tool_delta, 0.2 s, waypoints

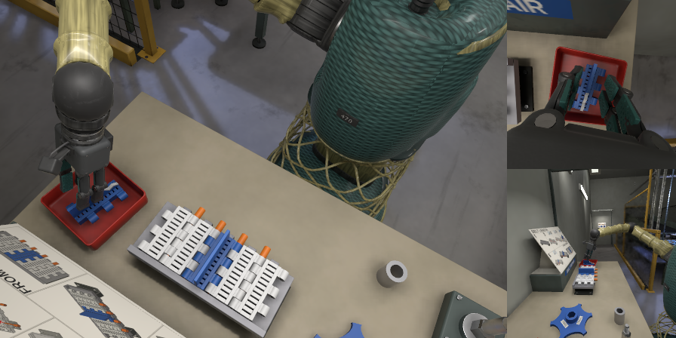R -271 674 318, -24 94 -25, -72 0 70, 40. Camera 762, 7 87 49, 100 -8 0

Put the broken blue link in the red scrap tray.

R491505455500499500500
